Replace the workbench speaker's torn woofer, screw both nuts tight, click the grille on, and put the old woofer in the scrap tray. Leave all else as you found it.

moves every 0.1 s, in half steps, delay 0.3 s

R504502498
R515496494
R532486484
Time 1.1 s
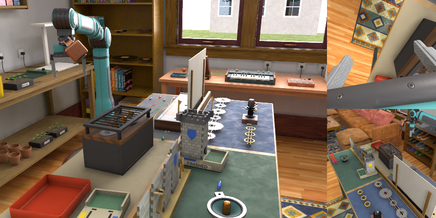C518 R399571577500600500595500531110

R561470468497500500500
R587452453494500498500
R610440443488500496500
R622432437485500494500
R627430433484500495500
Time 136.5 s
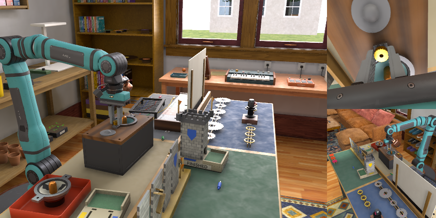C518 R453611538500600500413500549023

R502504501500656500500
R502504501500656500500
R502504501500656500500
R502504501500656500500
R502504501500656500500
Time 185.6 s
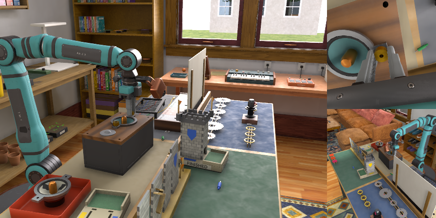C518 R465611567500600500550500587021

R503504500500654500500
R503504500500656500500
R503504500500656500500
R503504500500656500500
R503504500500656500500
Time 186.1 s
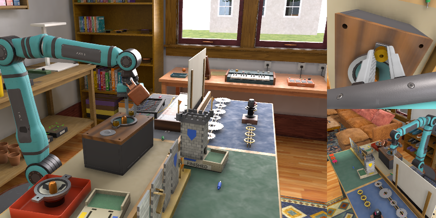C518 R465611567500600500600500500021

R503504500500656500500
R503504500500634500500
R503504500500590500500
R503504500499548502500
hold
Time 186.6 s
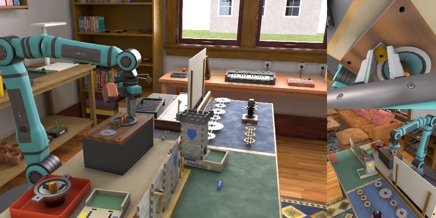C518 R465611567500600500550500414021

hold
hold
hold
R503504500500500500510
hold
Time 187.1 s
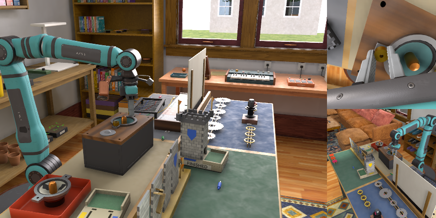C518 R465611567500600500522500403021

hold
hold
R502502501500478500500
R502502501500434500500
R502502501500390500500
R503502500500362500500
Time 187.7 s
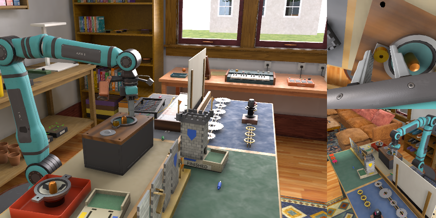C518 R465611567500600500522500403031

R503502500500350500500
R503502500498346499500
R500502500498344499500
R500502500498344499500
R500502500500344500500
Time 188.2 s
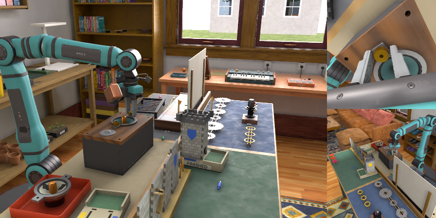C518 R465611567500600501577500436031

R503504500500344500500
R503504500500344500500
R503504500500344500500
R503502500500344500500
R503502500500344500500
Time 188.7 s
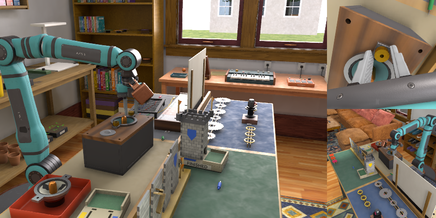C518 R464611567500600500594500535031

R503502500500344500500
R502502501500346500500
R502502501502346501500
R503502500502344501500
R503504500502344501500
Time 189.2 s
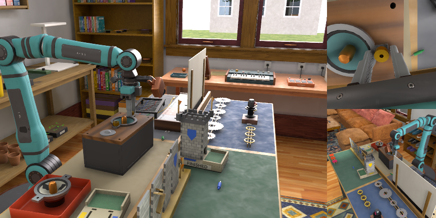C518 R465611567500600500517500599031

R503504500502344501500
R501504498500344500500
R501502498500344500500
R503502500500344500500
R502502501500344500500
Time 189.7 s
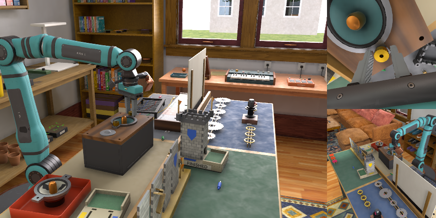C518 R465611567500600500423500564031

R503502500499366502500
R502502501499410502500
hold
hold
R503504500502496501481
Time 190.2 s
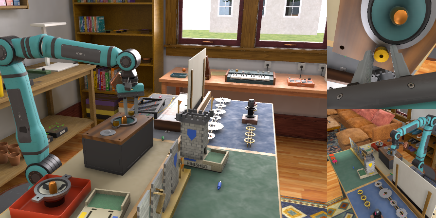C518 R465611567501600500406501467031

hold
R503504500500500500500
hold
R503504500500520500500
R503504500500564500500
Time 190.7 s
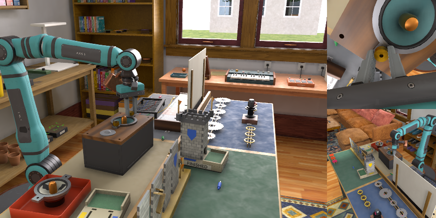C518 R465611567500600500414500448023

R503504500500608500500
R503504500500638500500
R501504498500650500500
R501504498500654500500
R501504498500656500500
R501504498500656500500
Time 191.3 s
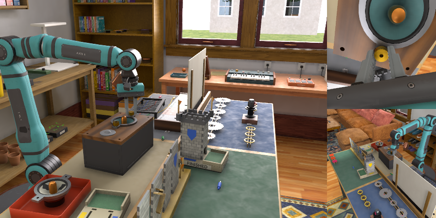C518 R465611567500600500400500490023

R501504498500656500500
R501504498500656500500
R501504498500656500500
R500504500500656500500
R500504500500656500500
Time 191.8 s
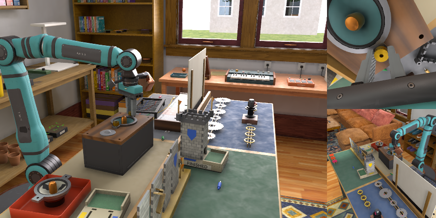C518 R465611567500600500441500581023

R500504500500656500500
R500504500500656500500
R502504501500656500500
R502504501500656500500
R502504501500656500500
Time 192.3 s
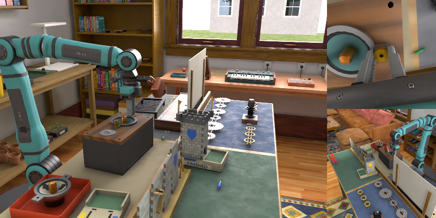C518 R465611567500600500541500591023

R502504501500654500500
R502504501500654500500
R502504501500656500500
R502504501500656500500
R502504501500656500500
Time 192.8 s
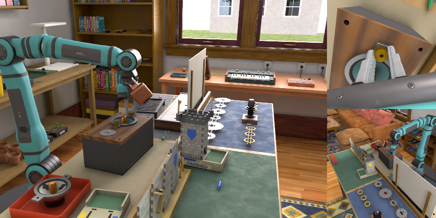C518 R465611567500600500599500510023

R503504500500656500500
R503504500500634500500
R503504500500592500500
hold
hold
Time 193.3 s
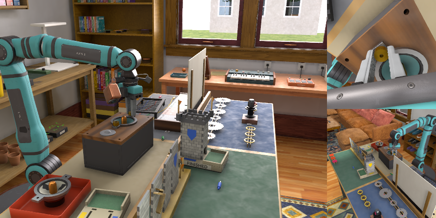C518 R464611567500600500559500419023

hold
hold
hold
R503504500500500500510
R503504500500500500508
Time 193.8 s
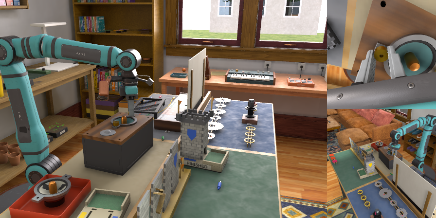C518 R464611567500600500523500403023

hold
hold
R502502501500478500500
R502502501500436500500
R502502501500392500500
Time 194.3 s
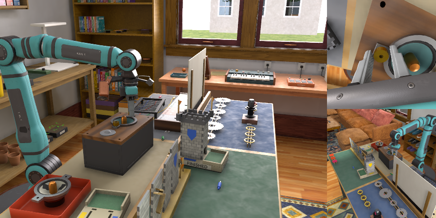C518 R465612567500600500523500403031

R503502500500364500500
R503502500500352500500
R503502500500348500500
R502502501498346499500
R502502501498346499500
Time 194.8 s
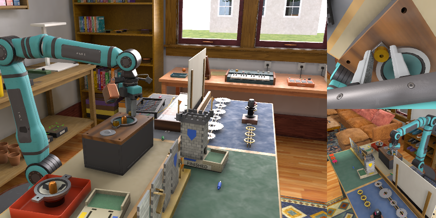C518 R465611567500600500569500428031

R502502501500346500500
R503504500500346500500
R503504500500346500500
R503504500501346498500
R501502498501346498500
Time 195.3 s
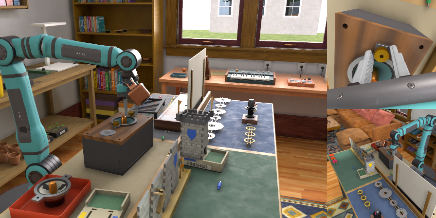C518 R465611567500600500597500523031

R501502498500346500500
R503502500500346500500
R502502501500348500500
R502502501500348500500
R503502500502346501500
